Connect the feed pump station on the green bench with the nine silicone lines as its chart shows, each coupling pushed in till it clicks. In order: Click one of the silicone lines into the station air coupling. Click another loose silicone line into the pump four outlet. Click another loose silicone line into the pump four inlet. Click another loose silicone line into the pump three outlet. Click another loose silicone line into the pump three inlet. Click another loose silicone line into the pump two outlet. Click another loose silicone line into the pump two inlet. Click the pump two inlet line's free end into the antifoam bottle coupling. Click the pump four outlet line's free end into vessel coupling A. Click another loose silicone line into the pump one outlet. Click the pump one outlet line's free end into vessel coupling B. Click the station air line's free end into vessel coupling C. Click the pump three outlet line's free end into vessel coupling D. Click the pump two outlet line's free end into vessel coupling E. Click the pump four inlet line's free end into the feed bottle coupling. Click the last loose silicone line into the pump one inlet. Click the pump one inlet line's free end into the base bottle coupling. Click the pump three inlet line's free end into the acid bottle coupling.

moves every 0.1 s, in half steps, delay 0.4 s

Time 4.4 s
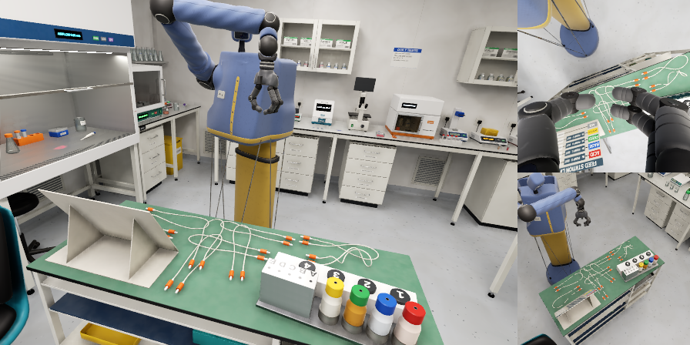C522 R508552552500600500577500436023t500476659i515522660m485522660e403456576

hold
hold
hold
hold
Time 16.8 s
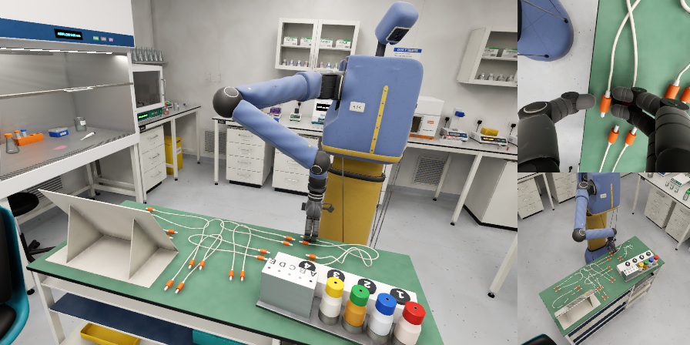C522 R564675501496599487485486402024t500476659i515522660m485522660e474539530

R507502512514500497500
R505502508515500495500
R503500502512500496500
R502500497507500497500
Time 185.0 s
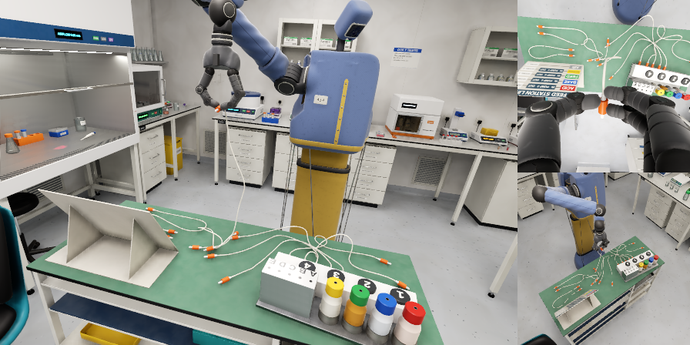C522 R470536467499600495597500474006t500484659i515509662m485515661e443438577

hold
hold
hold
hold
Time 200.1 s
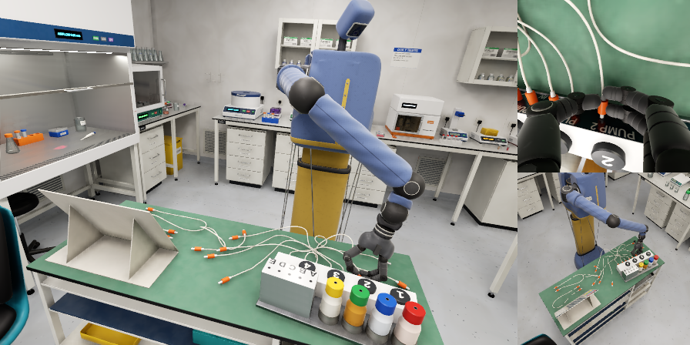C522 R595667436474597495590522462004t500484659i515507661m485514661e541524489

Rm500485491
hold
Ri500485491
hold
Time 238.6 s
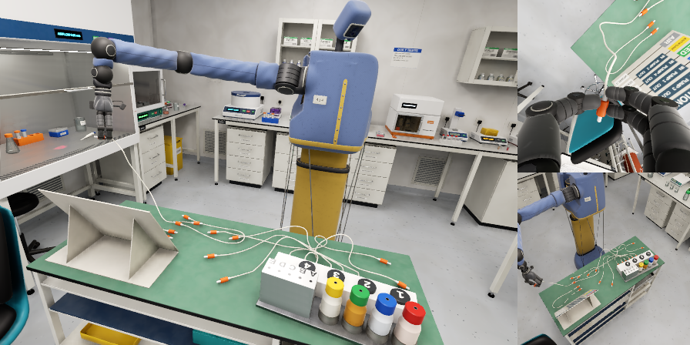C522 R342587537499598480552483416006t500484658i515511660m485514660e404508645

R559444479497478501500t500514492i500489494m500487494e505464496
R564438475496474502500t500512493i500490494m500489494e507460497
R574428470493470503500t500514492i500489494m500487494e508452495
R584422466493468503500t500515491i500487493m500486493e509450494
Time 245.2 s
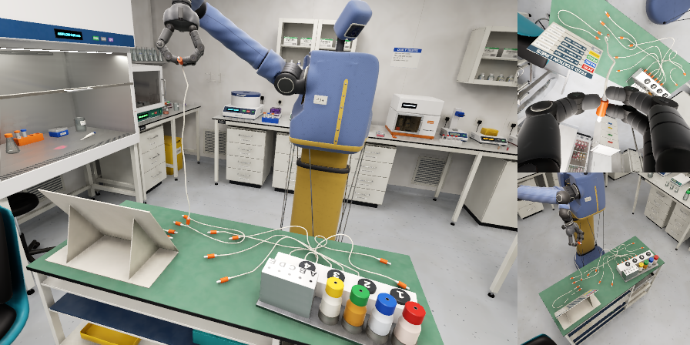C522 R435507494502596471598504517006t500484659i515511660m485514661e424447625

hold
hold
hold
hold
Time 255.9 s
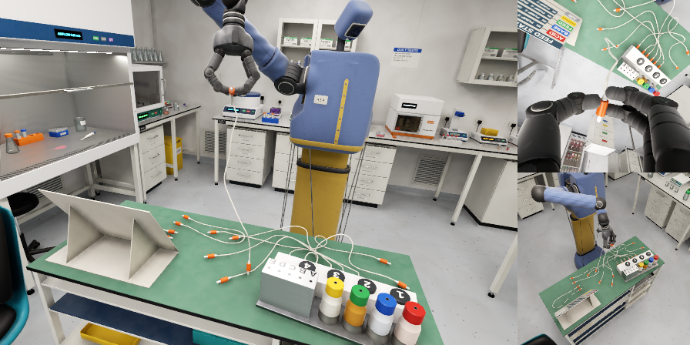C522 R480523450501595470598504517006t500484659i515512660m485514661e442438579

R473488516502500501500
R476488515
R482490512
R486492510
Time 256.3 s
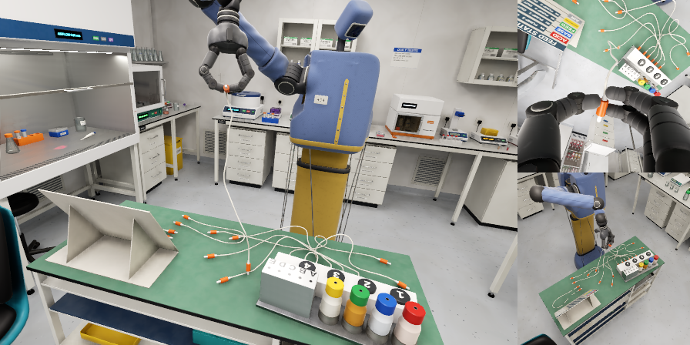C522 R475521452502595470598504517006t500484659i515512660m485514661e439438582

hold
hold
hold
hold
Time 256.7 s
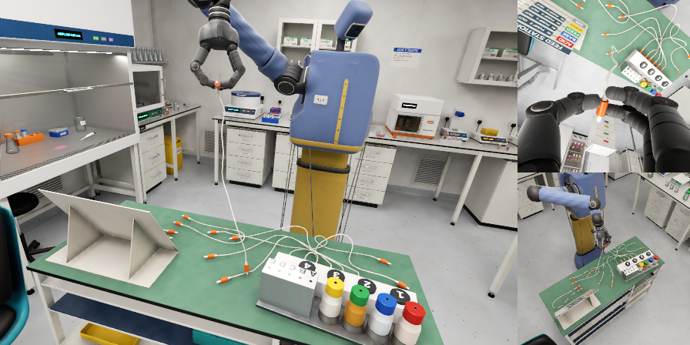C522 R470520455501596471598504517006t500484659i515512660m485514661e438438586

R503496502
hold
hold
hold
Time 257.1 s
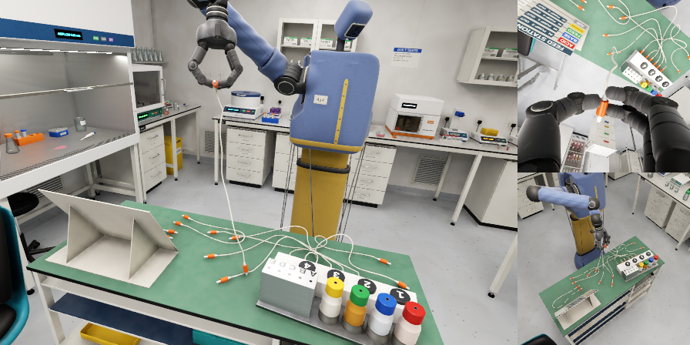C522 R468519456501596471598504517006t500484659i515512660m485514661e438438587

hold
hold
hold
hold
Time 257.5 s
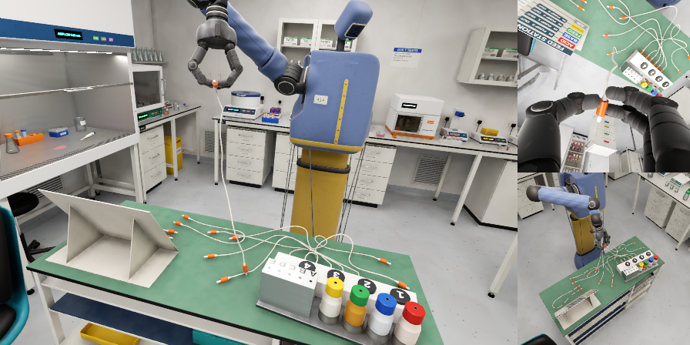C522 R468519456501596471598504517006t500484659i515512660m485514661e438438587

hold
hold
hold
hold
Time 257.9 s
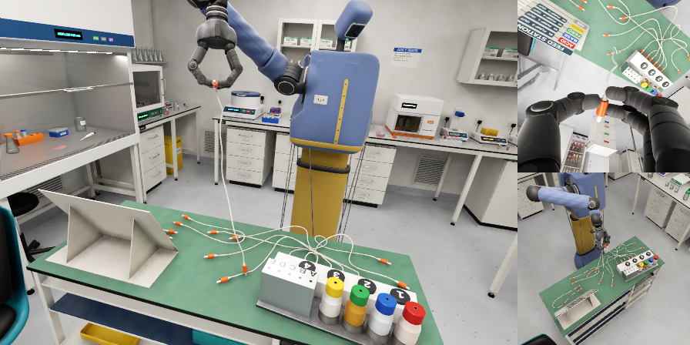C522 R468519456501596471598504517006t500484659i515512660m485514661e438438587

hold
hold
hold
hold
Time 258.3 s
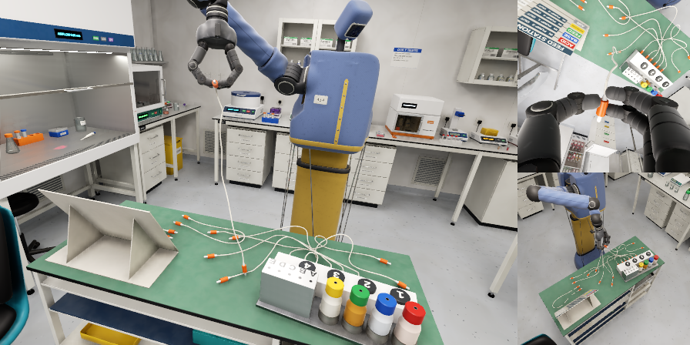C522 R468519456501596471598504517006t500484659i515512660m485514661e438438587

hold
hold
hold
hold
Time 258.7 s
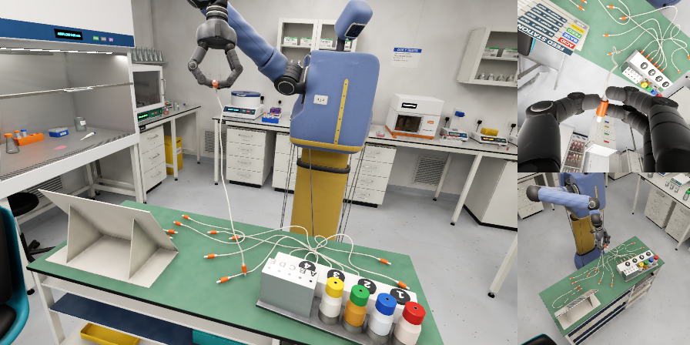C522 R468519456501596471598504517006t500484659i515512660m485514661e438438587

hold
hold
hold
hold
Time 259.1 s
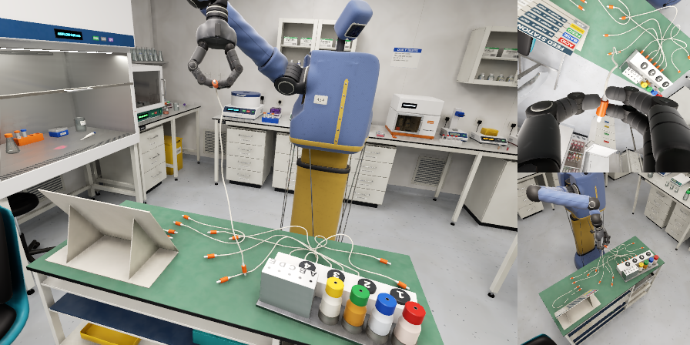C522 R468519456501596471598504517006t500484659i515512660m485514661e438438587

hold
hold
hold
hold
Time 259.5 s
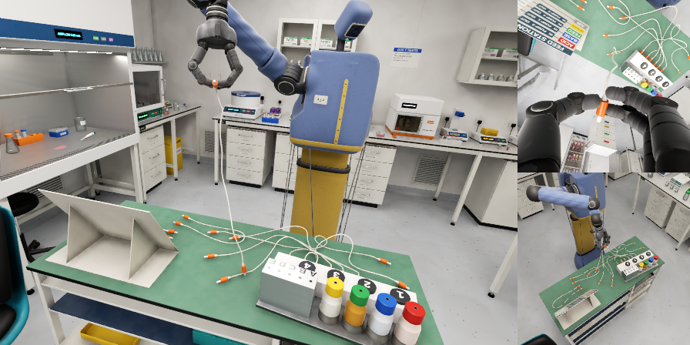C522 R468519456501596471598504517006t500484659i515512660m485514661e438438587

hold
hold
hold
hold
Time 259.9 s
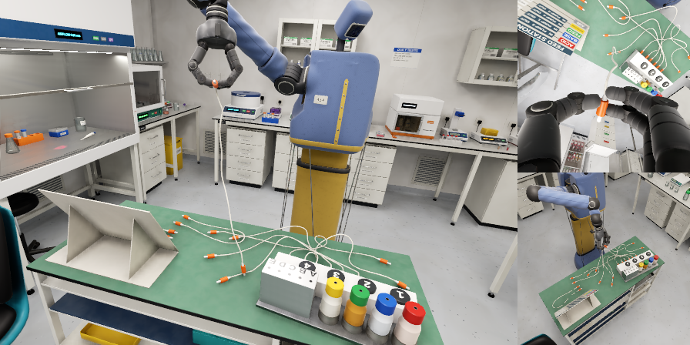C522 R468519456501596471598504517006t500484659i515512660m485514661e438438587

hold
hold
hold
hold
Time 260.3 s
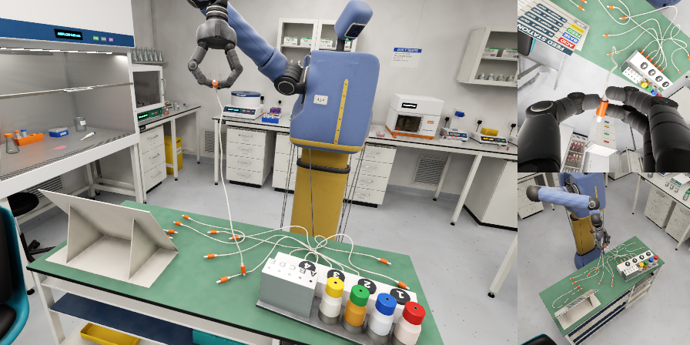C522 R468519456501596471598504517006t500484659i515512660m485514661e438438587

R529498488
R556498472
R573496461e533490450
R574494460e536488452
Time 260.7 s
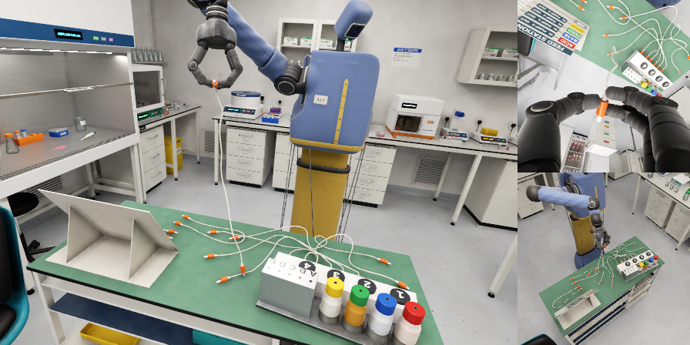C522 R468519456501596471598504517006t500484659i515512660m485514661e438438587

R566486464e533490457
R553478473e527492465
R533466486e522488481
R518460495
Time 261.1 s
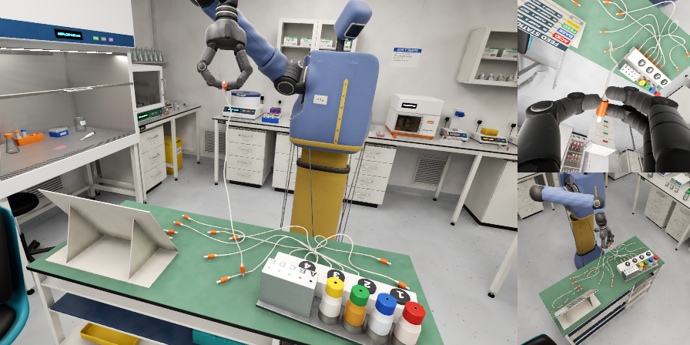C522 R475519452501596471598504517006t500484659i515512660m485514661e442436580

R509466501
R506480502
R504494500
R504502500
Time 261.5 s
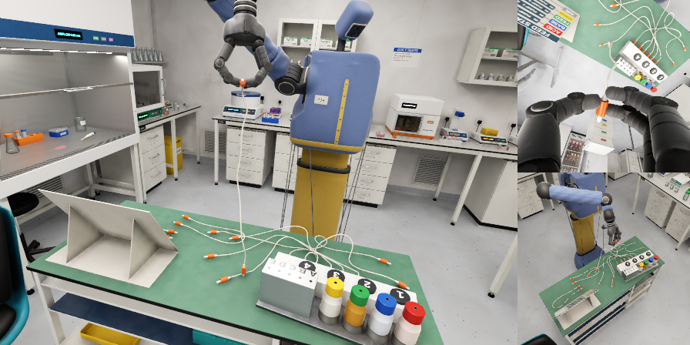C522 R488515443501596471598504517006t500484659i515512660m485514661e450433573

R504514500
R503526502
R503540502
R505550503e481526492
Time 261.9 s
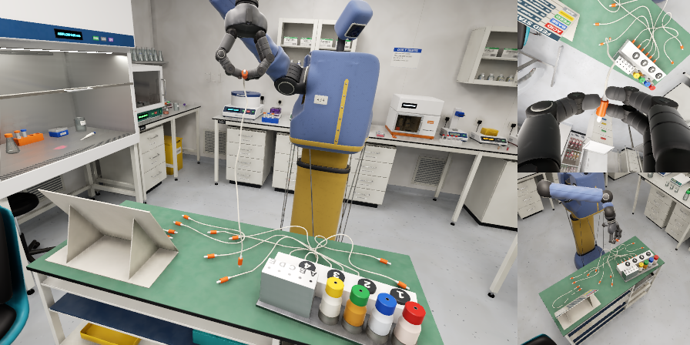C522 R489511443501596471598504517006t500484659i515512660m485514661e451431572

R512558510e480526494
R521560519e479528496
R534564532e475530498
R544566543e475530503
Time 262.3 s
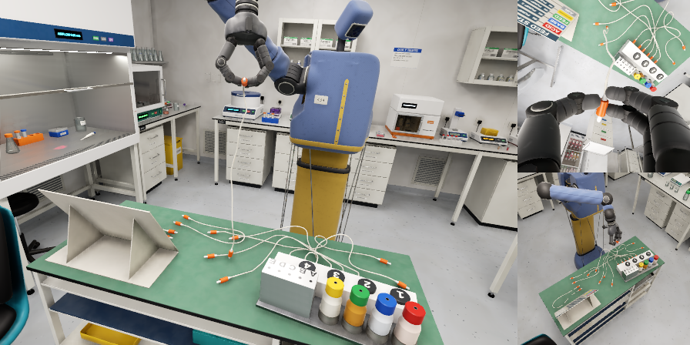C522 R489517443501596471598504517006t500484659i515512660m485514661e449434571

R545564553e472528506
R544564557e472530506
R538554556e476526508
R532544550e480522509
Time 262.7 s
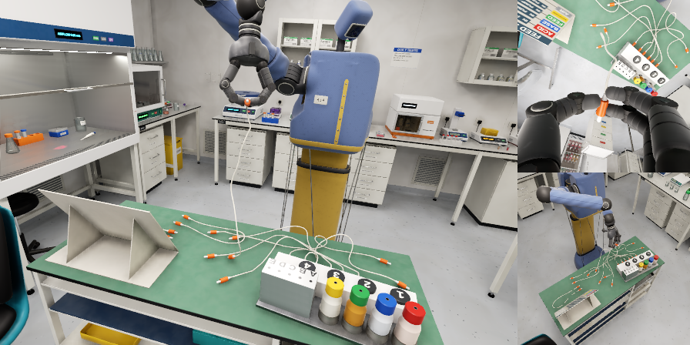C522 R492531447501596471598504517006t500484659i515512660m485514661e445439571

R520524532t500513492i500489494m500488494e487514506
hold
Rt500512493i500490494m500489494
hold
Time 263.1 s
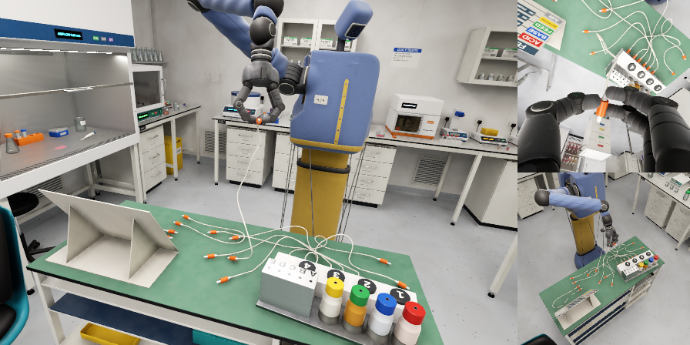C522 R501545458501596470598504517006t500484659i515512660m485514661e441443572

hold
hold
hold
hold
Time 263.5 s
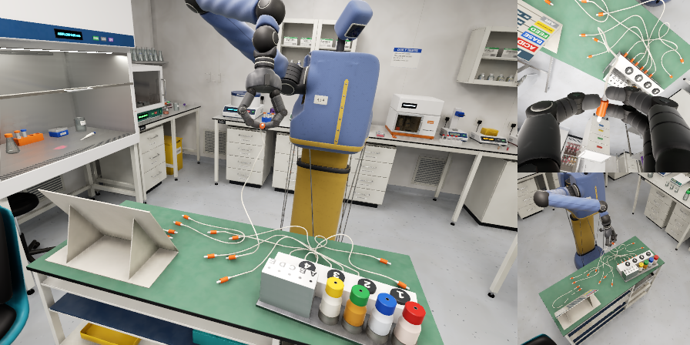C522 R503548462501596471598504517006t500484659i515511660m485514661e440444573

hold
hold
B500504499
B501515497
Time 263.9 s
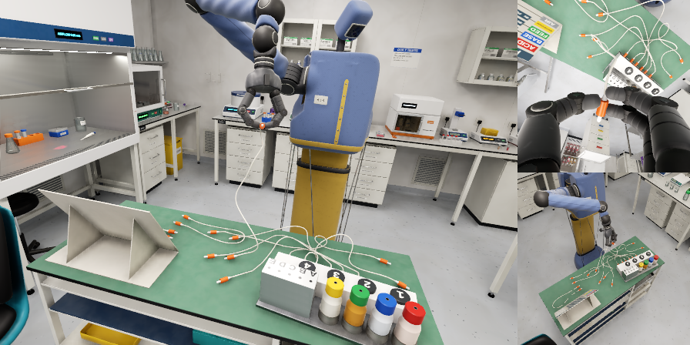C522 R503549462501596471598504517006t500484659i515511660m485514661e440444573

B502527494
B502539492
B503549491
B504557489
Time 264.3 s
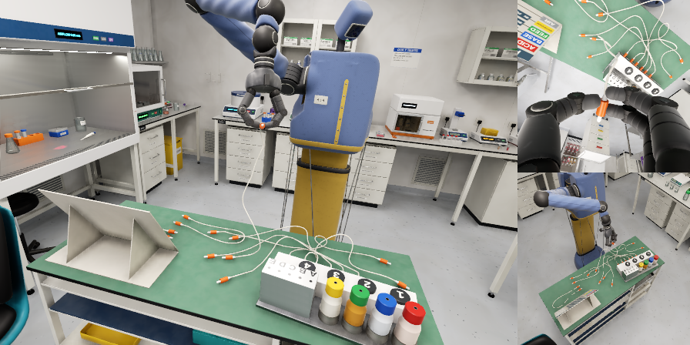C522 R503549462501596471598504517006t500484659i515511660m485514661e440444573

B504561487
B503562487
B503562488
B504557489
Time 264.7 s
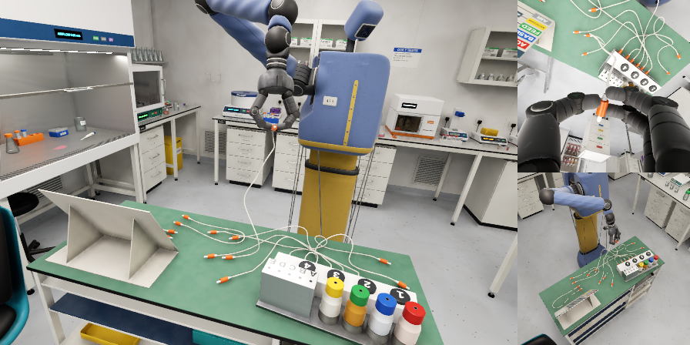C522 R515548458501596471599504515006t500484659i515511660m485514661e455444570

B504550490
B502540492
B501528494
B501516497
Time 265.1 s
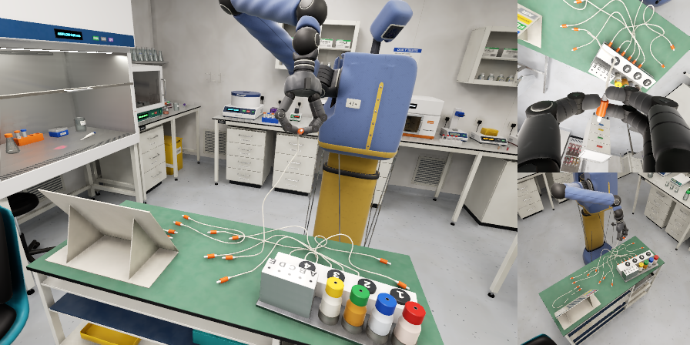C522 R533548452499596471599504512006t500484659i515511660m485514661e476444567

hold
hold
hold
hold
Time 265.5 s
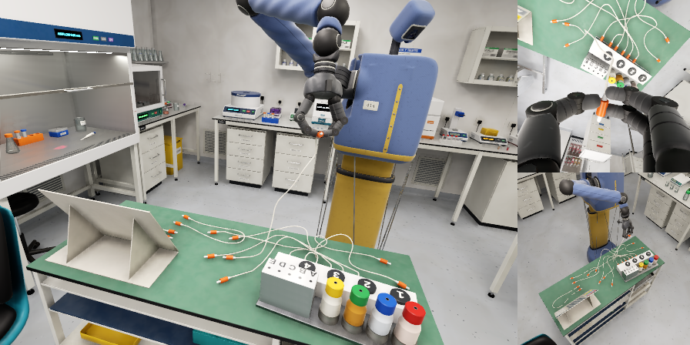C522 R545549447499596471599504509006t500484659i515511660m485514661e491445565

hold
hold
hold
hold
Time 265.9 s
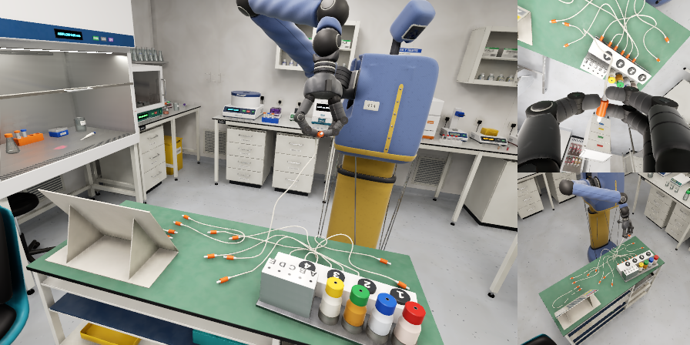C522 R545549447499596471600504509006t500484659i515511660m485514661e492445564

R501498503
hold
hold
R513508501
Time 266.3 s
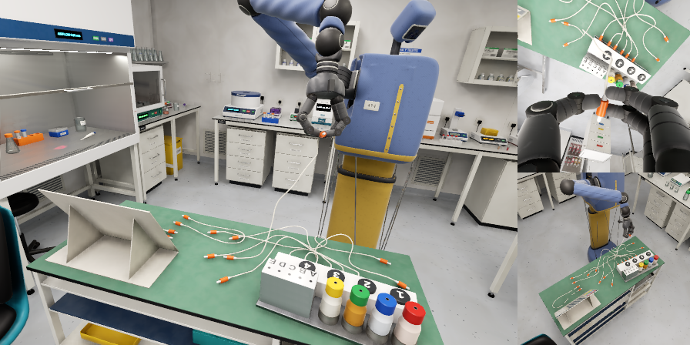C522 R546548446499596471600504509006t500484659i515511660m485514661e492444563

R524524504502500501500
R539548506506506502500
R554570509512510503500e528510430
R567588507516512505500e545512408
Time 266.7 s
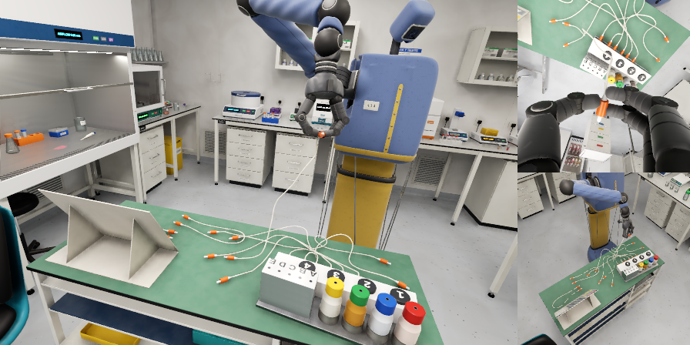C522 R546549447499596471600504509006t500484659i515511660m485514661e492444563

R573598509517514506500t500513492i500489494m500488494e554520394
R574604510518516509500t500515491i500488493m500487493
R572602511516514508500t500516490i500486492m500485492
R572606511516514508500t500515491i500488493m500486493e565548389
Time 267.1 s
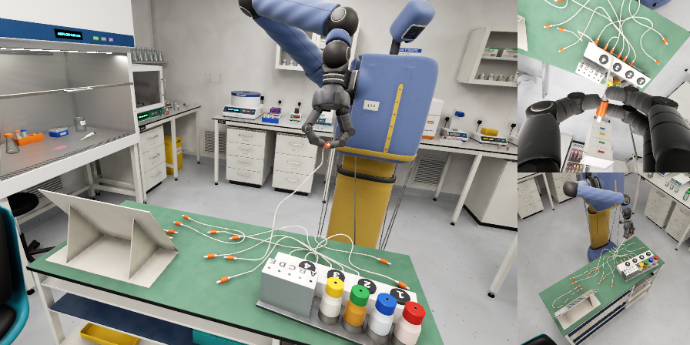C522 R553559448497597475600505505006t500484659i515511660m485514661e496446554

R568606509516514508500i500487493e571552391
R569608507515512510500t500516490i500487492m500485492e574562393
R569608504513510509500e574570400
R567608503513510509500t500513492i500489494m500488494e575576406
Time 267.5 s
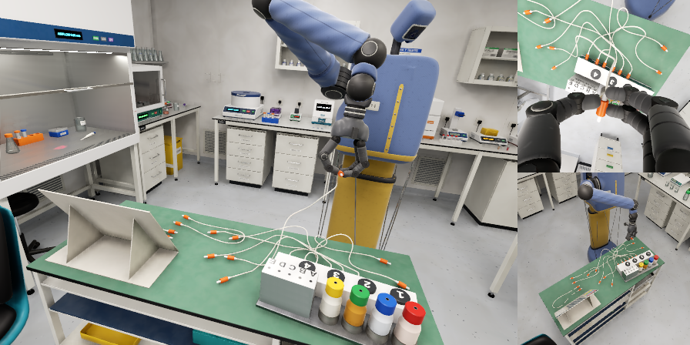C522 R568581450489599489599510495005t500484659i515511660m485514661e509451530

R564608504511510509500i500490494e578586410
R561610501510508511500t500514491i500489493m500487493e579588418
R560612499511508509500t500516490i500487492m500486492e582592425
R560614496509508508500m500485492e585598431
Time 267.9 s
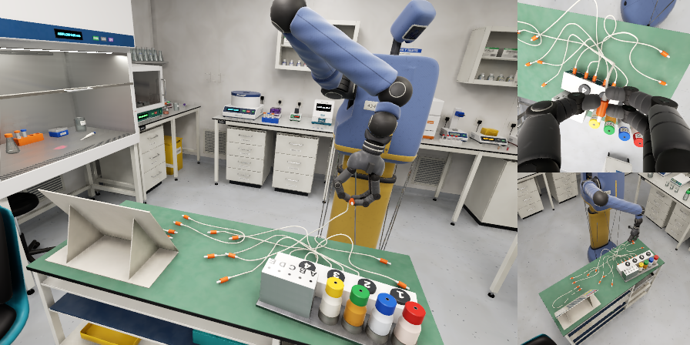C522 R580602451483599500598517488005t500484659i515511660m485513660e525463507

R556612491506506509500e584602440
R554614487506504509500e590608446
R549610477506504509500e589606455
R529592459503504507500e578592467
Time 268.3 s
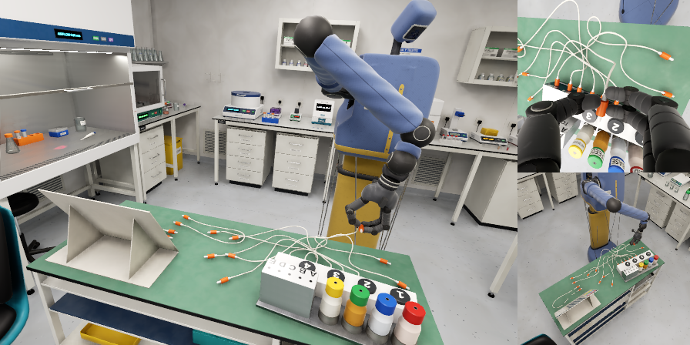C522 R595630451476596513595526483005t500484659i515511660m485513661e544482488

R508572443501502506500e559572479
R495544452e541546488
R496524466
R496508483
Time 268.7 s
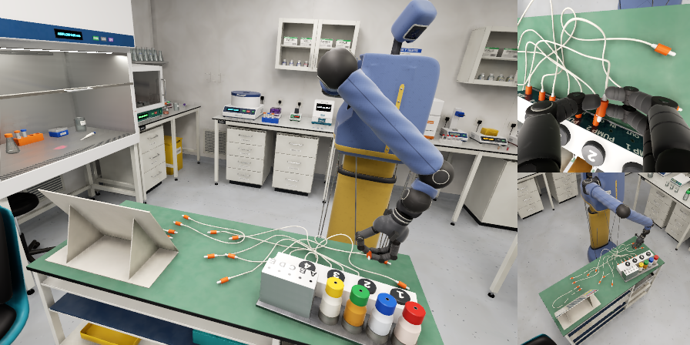C522 R604652448471594519593533481005t500484659i515511660m485513661e563504477

Rt500515491i500488493m500487493
Rt500512493i500490495m500489495
hold
hold
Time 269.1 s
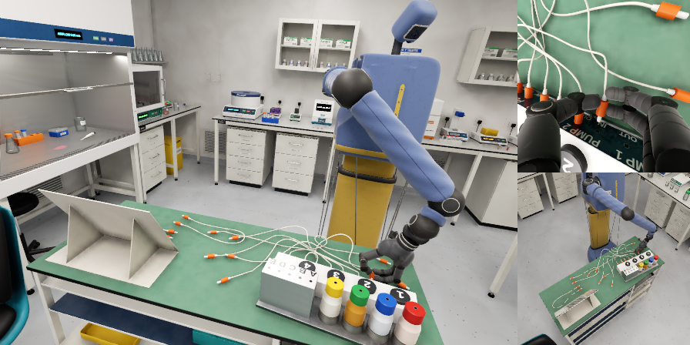C522 R606667437468592522591537480005t500484659i515511660m485513661e573515473

Rm500489494
hold
R500498500
R498500492
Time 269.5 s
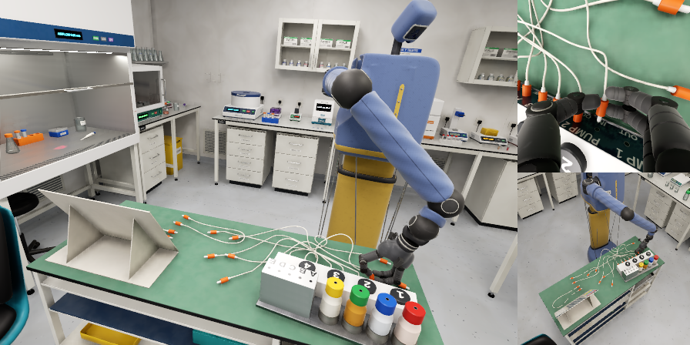C522 R606667437468592521591536480006t500484659i515511661m485514661e573515473

R495502485
R495500485
R497498486
R498498489
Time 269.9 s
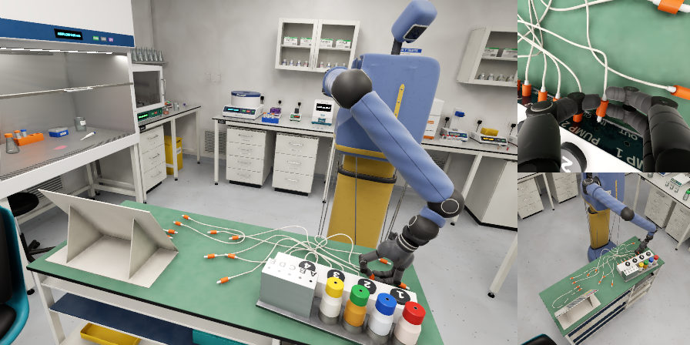C522 R605667437468592521591536480006t500484659i515511661m485514661e572515473

R498498492
R498496492
R498496492
Rt500513493i500489494m500488494
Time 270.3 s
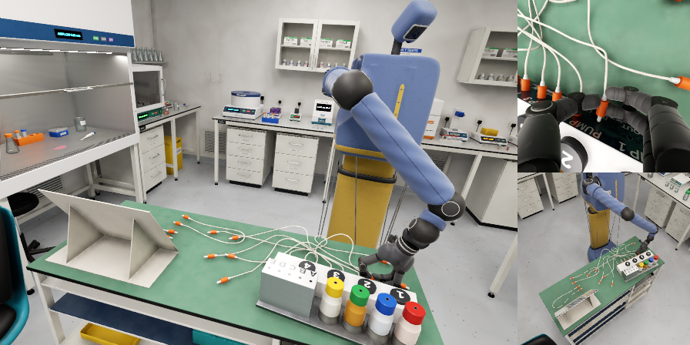C522 R604668433468592521591536480006t500484659i515511661m485514661e573516473

Rt500515491i500488493m500487493
Rt500516490i500486492m500485492
Rt500517490
hold
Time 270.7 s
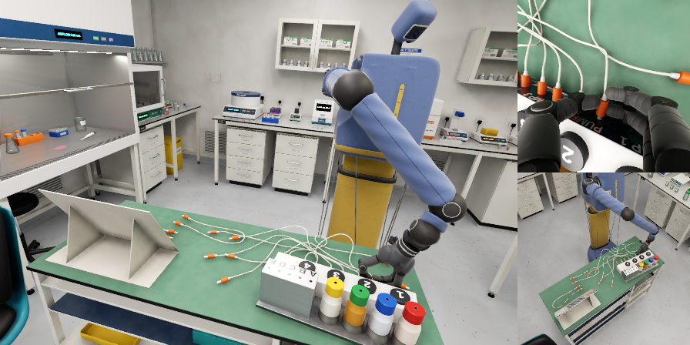C522 R603667431468592521591536480006t500484659i515511661m485514661e574516473

hold
R499498497
R497498493
R496498488
